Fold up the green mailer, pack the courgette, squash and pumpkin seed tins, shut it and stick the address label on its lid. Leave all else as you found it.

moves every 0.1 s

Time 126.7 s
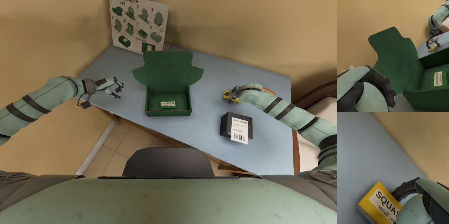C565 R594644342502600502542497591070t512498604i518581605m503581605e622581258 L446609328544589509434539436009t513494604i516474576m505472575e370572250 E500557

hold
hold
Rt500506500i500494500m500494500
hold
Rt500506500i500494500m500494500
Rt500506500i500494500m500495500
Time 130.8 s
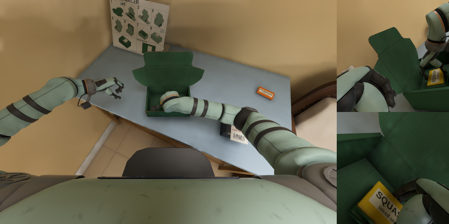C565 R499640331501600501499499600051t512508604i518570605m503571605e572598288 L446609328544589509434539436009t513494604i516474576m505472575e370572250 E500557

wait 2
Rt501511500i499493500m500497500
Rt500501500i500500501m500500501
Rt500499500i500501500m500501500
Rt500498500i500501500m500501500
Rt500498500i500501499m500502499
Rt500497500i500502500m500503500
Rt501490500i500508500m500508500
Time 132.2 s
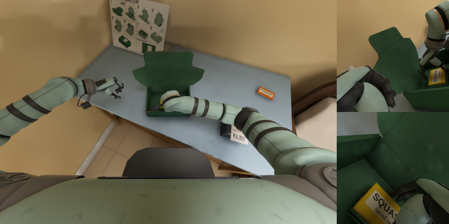C565 R499637330501600501499499600073t513496604i518581605m503581605e572598287 L446609328544589509434539436009t513494604i516474576m505472575e370572250 E500557

R513456496t500503500e510491506
R529463496
R543473496
R550482496
R553489497
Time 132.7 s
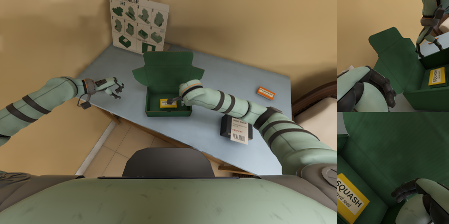C565 R518621328500600501499499600071t513497604i518581605m503581605e587594286 L446609328544589509434539436009t513494604i516474576m505472575e370572250 E500557

R554492499500502499500e547483483
R554494502500505499500e543481482
R554497505500508499500e538482479
R553500507500510500500
R552501509500510500500
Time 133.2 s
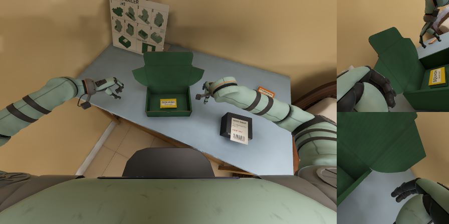C565 R548620331500600501512499599071t513497604i518581605m503581605e610584274 L446609328544589509434539436009t513494604i516474576m505472575e370572250 E500557

R552502510500510499500
R552503510501510499500
R552504510501510499500
R551504510500510500500
R551504510500510500500
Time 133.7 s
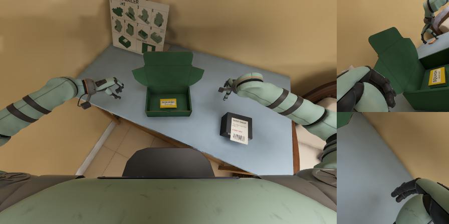C565 R576623337501600501530499595071t513497604i518581605m503581605e622575263 L446609328544589509434539436009t513494604i516474576m505472575e370572250 E500557

R551503509501510499500e513484487
R551502508501509499500
R550502508501507500500
R548501507501506500500
R546501506501506499500
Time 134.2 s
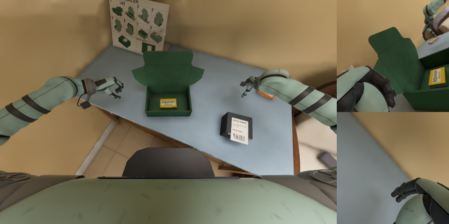C565 R604625342501600502544498590071t513497604i518581605m503581605e628567256 L446609327544589509434539436009t513494604i516474576m505472575e369572250 E500557

R544502506500505499500
R542502506500505500500
R540501506501505500500
R538501505501505499500
R536501505501504499500
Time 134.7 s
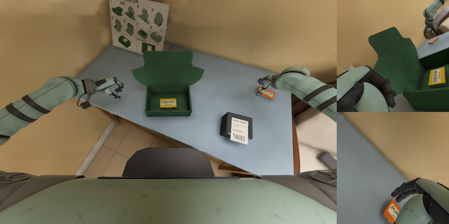C565 R627626346502600502552498586071t513497604i518581605m503581605e629564254 L446609328544589509434539436009t513494604i516474576m505472575e369572250 E500557

R535501505501504499500
R533501504500504499500
R531501504500504500500
R529501504501504500500
R527500503501504499500
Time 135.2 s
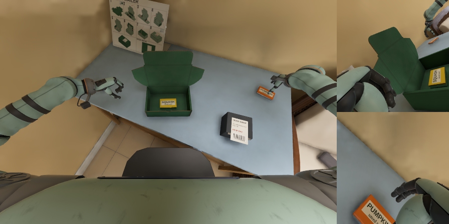C565 R645628349502600502558497581071t513497604i518581605m503581605e628565256 L446609327544589509434539436009t513494604i516474576m505472575e369572250 E500557

R520500502
hold
R501498499
hold
hold
hold
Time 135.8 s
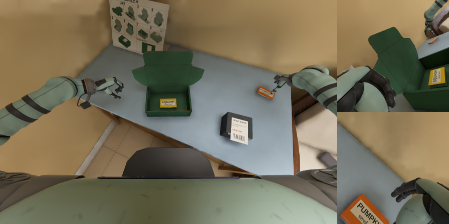C565 R648628349503600502559497581071t513497604i518581605m503581605e628566257 L446609327544589509434539436009t513494604i516474576m505472575e369572250 E500557

R500510500500501500500
R500521500
R500524499
R500523499
R500519499
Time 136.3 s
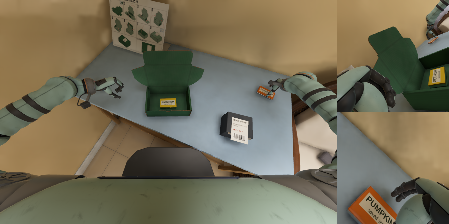C565 R649637350502600502560497580071t513497604i518581605m503581605e625572259 L446609327544589509434539436009t513494604i516474576m505472575e369572250 E500557

R500514499
R499508499
hold
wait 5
R499498499
hold
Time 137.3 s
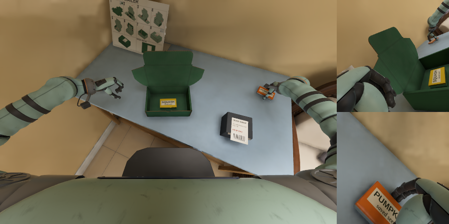C565 R648643350503600502560497580071t513497604i518581605m503581605e623575260 L446609327544589509434539436009t513494604i516474576m505472575e369572250 E500557

hold
Rt500504500i500496500m500497500
Rt500506500i500494500m500495500
Rt500506500m500495500
Rt500506500i500494500m500495500
Rt500506500i500494500m500495500
Rt500506500i500494500m500495500
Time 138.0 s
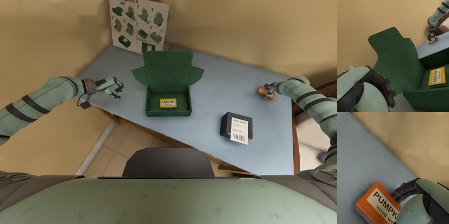C565 R648643350503600502560497580056t513505604i518573605m503574605e623575260 L446609327544589509434539436009t513494604i516474576m505472575e369572250 E500557

Rt500501500i500500501m500495500
Rt500508500i500495500m500498500
Rt501516499i500490499m500496499
Rt501523497i500485498m500494499
R500496499
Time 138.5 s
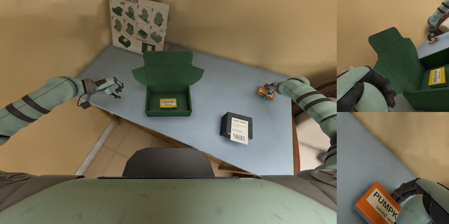C565 R648643350503600502560497580053t513507604i518572605m503572605e623575260 L446609327544589509434539436009t513494604i516474576m505472575e369572250 E500557

R500487499t501523497i499485499m500493499
R498478499e506486498
R490476498500499500500m501492499
R480478496500497500500
R471483495500496500500
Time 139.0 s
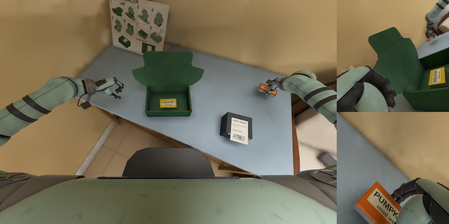C565 R642633349503600502557496582052t513507604i518571605m504572605e627569258 L446609328544589509434539436009t513494604i516474576m505472575e369572250 E500557

R466488494499495501500
R462490493499494501500
R460491493500494500500
R459490493500494500500
R458491492499494501500
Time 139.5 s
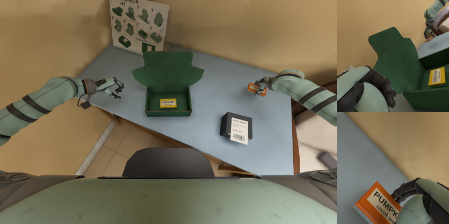C565 R621629345502600502548497588052t513507604i518571605m504572605e629566254 L446609328544589509434539436009t513494604i516474576m505472575e369572250 E500557

R457492492499493501500
R455492492500493500500
R454491491500493500500
R453491491499493501500
R452492491499493501500
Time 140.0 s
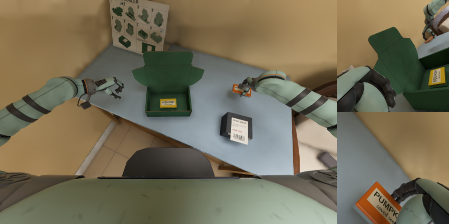C565 R596625341502600502537497593052t513507604i518571605m504572605e628568255 L446609328544589509434539436009t513494604i516474576m505472575e370572250 E500557

R450492491499492501500
R450493489499490500500e491509514
R450493489500490500500e490510515
R450494488500489501500
R450495487499489501500
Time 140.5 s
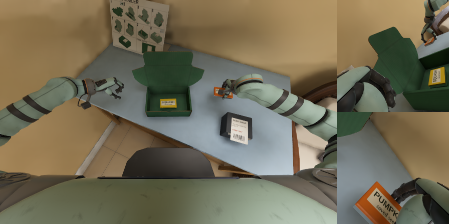C565 R568622335502600502518498598052t513507604i518571605m504572605e623575263 L446609328544589509434539436009t513494604i516474576m505472575e370572250 E500557

R450495488499489501500
R450496489499489500500
R449497489499489500500
R449497491500490501500
R449496493
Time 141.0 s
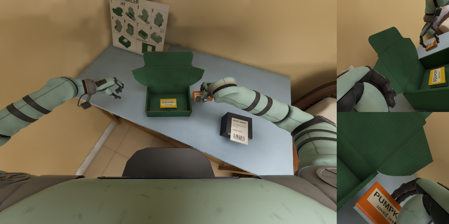C565 R540621330501600501500499600052t513507604i518571605m504572605e610585274 L446609328544589509434539436009t513494604i516474576m505472575e370572250 E500557

R449496495
R449497497e456515527
R449499499
R451504500500499500500
R454510500t503522497m499492499
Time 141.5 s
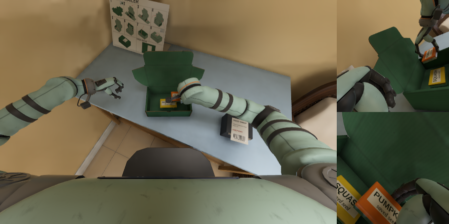C565 R512622329501600501499499600052t513507604i518571605m504572605e586593287 L446609327544589509434539436009t513494604i516474576m505472575e370572250 E500557

R459514501500500501500
R467517501
R480521501e483502502
R491525500e494501500
R498522499t500522497m501493499
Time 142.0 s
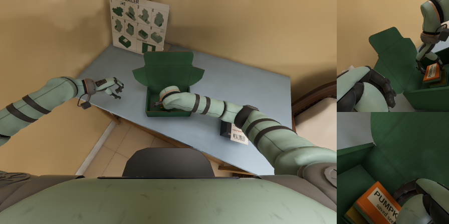C565 R499634330501600501499499600052t515507604i517572605m503572605e572597289 L446609328544589509434539436009t513494604i516474576m505472575e370572250 E500557

R501516499
R502508499
hold
hold
hold
Rt500516499i500489499m500495500
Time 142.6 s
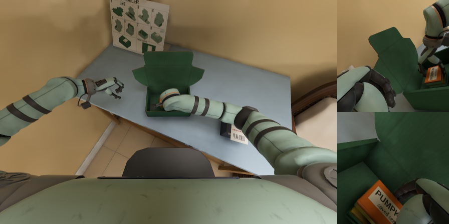C565 R499636330500600501499499600052t514507604i517572605m503572605e572597288 L446609328544589509434539436009t513494604i516474576m505472575e370572250 E500557

Rt500505500i500496500m500498500
Rt500499500i500501500m500501500
Rt500499500i500501500m500501500
Rt500498500i500502500m500502500
Rt500497500i500502500m500502500
Rt500492500i500505500m500506500
Rt499488500i500508500m500508500
Rt499488500i500506500m500506500
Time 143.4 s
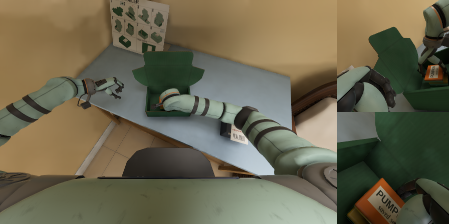C565 R499637330501600500499500600069t513498604i517580605m503580605e572597288 L446609328544589509434539436009t513494604i516474576m505472575e370572250 E500557

Rt499491500i500502500m500502500
R502496499
R503476498t500503500
R507459497t500505500
R517460497503504503500t500505500e513495500
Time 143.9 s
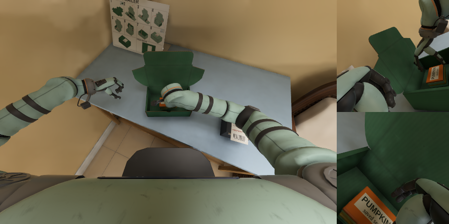C565 R501626329499600502500498600072t513497604i517581605m503581605e573597288 L446609328544589509434539436009t513494604i516474576m505472575e370572250 E500557

R528469497506508507500e525498494
R534479498507510510500e532502487
R537487498507512511500e535503481
R539489498508513511500e536501478
R538491498508512511500e537499476
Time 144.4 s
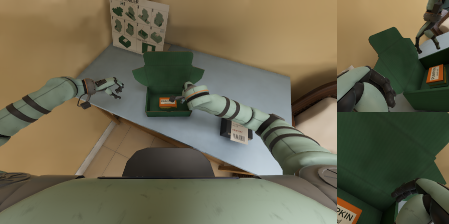C565 R519617329481597517522487597070t513498604i517581605m503581605e590597280 L446609328544589509434539436009t513494604i516474576m505472575e370572250 E500557

R538492498508512511500e536497475
R538492498509512511500e534495473
R537492498508512511500e533493472
R537492498508512511500e530491471
R537492498508512512500e528490470
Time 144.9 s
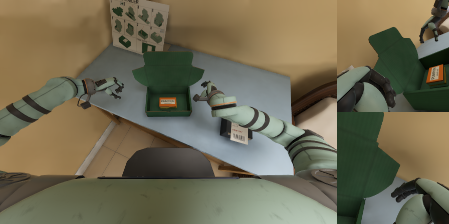C565 R539612329467587537546481587070t513498604i517581605m503581605e609594265 L446609328544589509434539436009t513494604i516474576m505472575e370572250 E500557

R534492497508511511500e524490472
R521495498505507506500e513494483
hold
hold
hold
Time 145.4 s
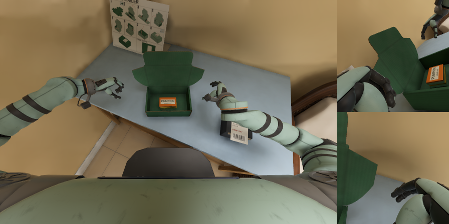C565 R546611329463582545555480581070t513498604i517581605m503581605e615591257 L446609328544589509434539436009t513494604i516474576m505472575e370572250 E500557

hold
hold
R501499499
R502499499
hold
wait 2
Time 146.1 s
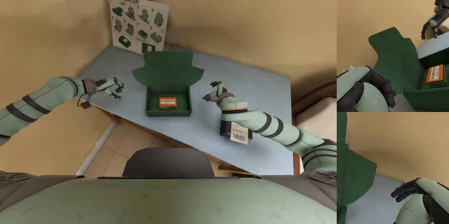C565 R546611329464582545555480581070t513498604i517581605m503581605e616591257 L446609328544589509434539436009t513494604i516474576m505472575e370572250 E500557

B496500501
B484500502
B472499504
B469499505
B477500504
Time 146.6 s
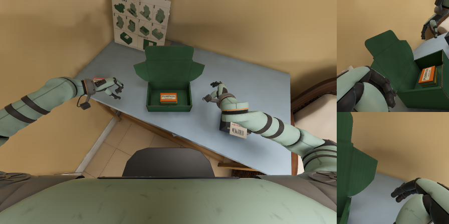C565 R546610328464582545555480581070t513498604i517581605m503581605e616591256 L446609327544589509434539436009t513494604i516474576m505472575e369571249 E500557

hold
hold
R500504510499501500500
hold
hold
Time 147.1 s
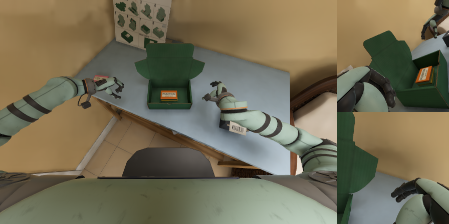C565 R546611329464582545556481581070t513498604i517581605m503581605e615591255 L446610327544589508434539435009t513494604i516474576m505472575e370572248 E500557

hold
hold
hold
hold
hold
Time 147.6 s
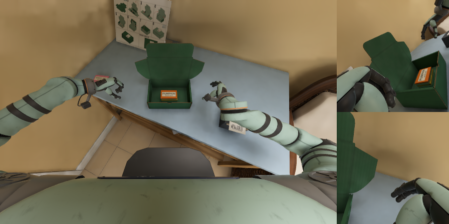C565 R546611329464582545556480581070t513498604i517581605m503581605e615591257 L446609328544589509434539436009t513494604i516474576m505472575e370572250 E500557

Le499495502
Le496483506
Le495475510
Le496474511
R501499501t500504500i500497500m500496500 L500499501500499499500t500495500i501486519m500487518e498479509
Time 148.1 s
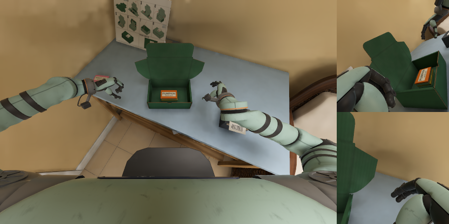C565 R546611329464582545556480581070t513498604i517581605m503581605e615591257 L446609328544589509434539436009t513494604i516474576m505472575e368562254 E500557

R502498504502502503500t500510500i500492500m500491500 L499498504499493495500i501464528m499465529e499490503
R503497507503504505500t500512500i500489500m500488500 L499498507498488492500
R503497508504505505500t500506500i500498500m500498500 L499498507498486490500i500475510
R503497509504505505500t501520498i500488499m500494499 L499497508498485490500t500499500i501487503m499487504
R503498509503505505500t500503500i500496500m500497500 L500498509498485490500
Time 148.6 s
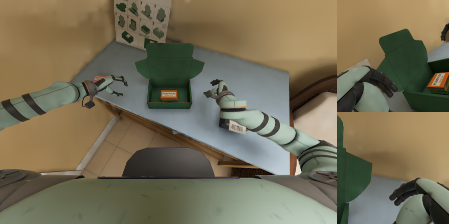C565 R547610334461576552562481576047t513512604i517571605m503572605e614593256 L446609332554582516456545422040t513489605i517436605m504437604e368560254 E500557

R504498509503505505500t500511499i500492500m500494500 L501498509499486490500
R504497509504505506500t499494500i500502500m500499500 L500498508499486490500i500499500
R503497509504505506500 L499498508498485490500
R503497509504505505500t500493501 L499498509498485490500
R503497509504505505500 L500498509498485490500
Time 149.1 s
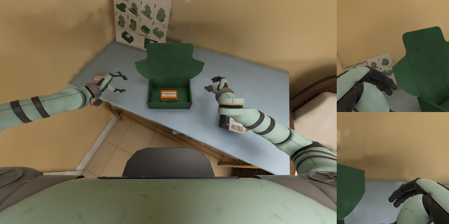C565 R549609340459569560571483568043t512512604i517568605m503568605e611596256 L445608338563571530488547413044t513489604i518432605m503432606e368557258 E500557

R503498509504505505500 L500498508498486490500
R504498509504504505500 L500498508498486491500
R503497508504504506500e491509497 L500498508498485491500
R503497509503505505500e488513496 L500498508498485490500
R503498509503505505500e487512498 L501498508498485490500
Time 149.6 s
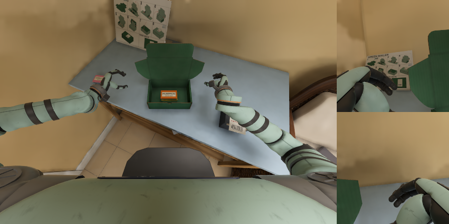C565 R550608346458560568578487561045t513511605i517568605m503568605e607601255 L445607344565561545522542412044t513489604i518432605m503432606e370562261 E500557

R503498509504505505500e488511498 L501498508499486490500
R503497509504505505500e488511498 L501498509499486490500
R503497509504505506500e487511499 L500498509498485490500
R503498509504505506500e487510499 L501498508498485491500
R503498509504505505500e486510500 L501498508498485491500
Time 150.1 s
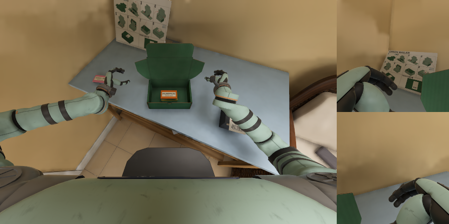C565 R552607351458552575584491553045t513511605i517568605m503568605e600606254 L445607349562551560550533420044t513489604i518432605m503432606e374570264 E500557

R503498509504505505500e485510500 L501498509498485490500
R502498509503505505500e485509500 L501498509498486490500
R502497509503505505500e485508501 L501497508498486490500
R502497509504505505500e484508501 L501498508498485490500
R502498509504505505500e484509502 L501498509498485491500
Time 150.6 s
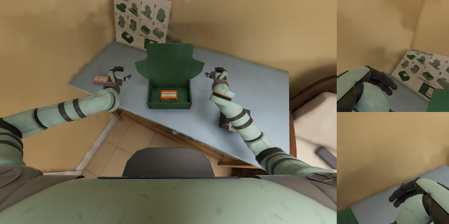C565 R553606357461542582590497544045t513511605i517568605m503568605e592611254 L445607355551542575577516438044t513489604i518432605m503432606e381578269 E500557

R501498510503505505500e482508504 L502497509499485491500
R499499513502505503500e477508507 L502498509498485490500
R498499515501505501500e474506510 L502498511498486491500
R498499514500505500500 L504498519499487495500
R498499511500504500500 L505498524500490498500
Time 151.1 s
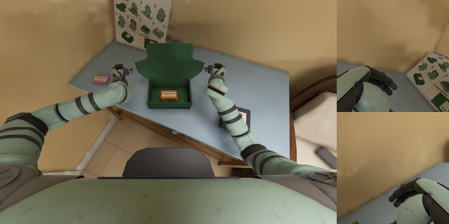C565 R553606365467538586593500536045t513511605i517568605m503568605e581615258 L446606363536538585592501461044t513489604i518432605m503432606e391585277 E500557

L504499515500495499500
R500498500 L501498504
hold
hold
hold
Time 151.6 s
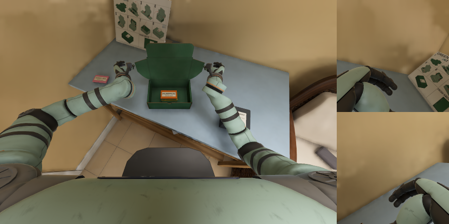C565 R553606367468538587594500534045t513511605i517568605m503568605e579615260 L446606367532537587594500465044t513489604i518432605m503432606e394586280 E500557

hold
hold
L500499499
hold
hold
hold
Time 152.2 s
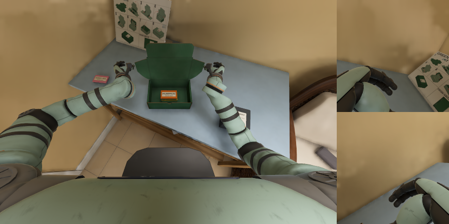C565 R553606367468538587594500534045t513511605i517568605m503568605e579615259 L446606367532538587594500465044t513489604i518432605m503432606e394586280 E500557

R497498499 L503498498500499500500
R494498498 L506498496
R494498498500499499500 L508498495
R494498497 L508498495501499501500
R495499493501499500500 L506498492501500501500
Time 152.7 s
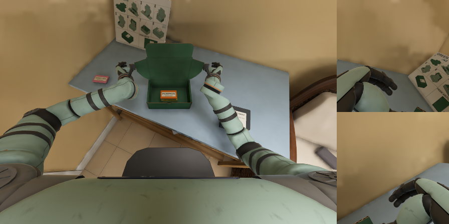C565 R550606366468538587594500535041t513514605i517568605m503568605e578615259 L449606365531537588594501467041t513486604i518432605m503432606e396587281 E500557

R496499489501498500500 L504498489500502500500
R496498487500498500500 L504498487t500505500
R496498486500497500500t499493499 L505498486500503500500
R494499486500493500500t500491499e513499491 L507498485500507500500t500508500
R491499486500489500500t500488500e519496492 L510498486500511500500t501511501
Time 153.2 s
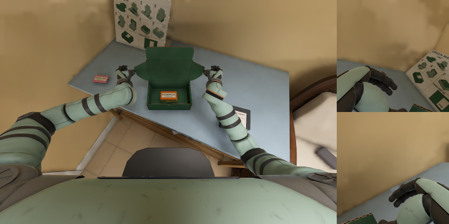C565 R548606359461538584590499543035t512520603i517568605m503568605e581616254 L451606358538538584591500459036t512480603i518432605m503432606e393587278 E500557

R488498488500486501500t500486501e522494494 L512498488500514500500t501514501
R487498491500484501500t500484501e524491498 L513498491500516500500t501516501
R488498495500483500500t500487500e527487502 L513498495500517500500t501513500
R488496498500482500500t501491500e528483506 L512497497500518500500
R489496499500482500500e528480508 L512497498500518500500
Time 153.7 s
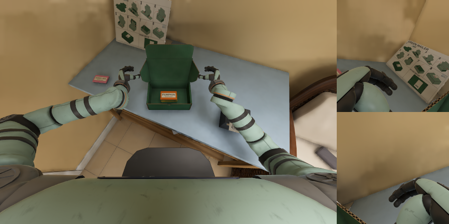C565 R541605355439538569575499566050t512505604i517568605m503568605e595610253 L458605355560538570576501435049t512494605i518432605m503432606e386583274 E500557

R489496499500482500500t502498500e527478511 L512497499500518499500t501503500
R488497500500482501500t502499500e525477514 L512497500500518499500t502501500
R487498501500482501500t502500500 L512497502500518500500t502500500
R487498503500482500500t502500500 L512498503500518500500t502500500
R488498504500482500500t502501500 L513498504500518500500t502499500e499485509
